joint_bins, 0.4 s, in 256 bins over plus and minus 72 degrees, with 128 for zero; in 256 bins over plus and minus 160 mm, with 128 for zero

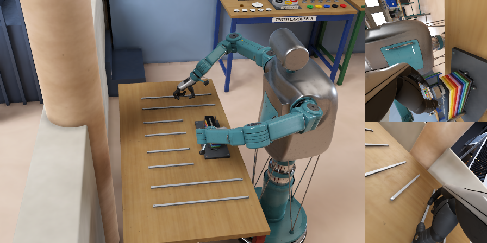R joints 89 70 -92 116 52 -58 58, 509 -321 85, 0 0 -100, 100 0 0, 32, tips 15 14 109, 16 79 110, 6 43 74. L joints 107 29 -126 90 -6 67 -5, 399 27 125, 0 -86 -51, 100 0 0, 22, tips 16 -21 124, 15 -73 125, 7 -43 74. Torso joints 297. Base. Camera 819 1476 1333, -13 -78 -61, -99 15 2

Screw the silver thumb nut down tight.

128 128 128 128 128 128 128 86 128 128 128 128 128 128 128 128 128 146 134 127 136 118 135 157 59 128 128 128 128 128 128 128 128 128 128 128 128 128
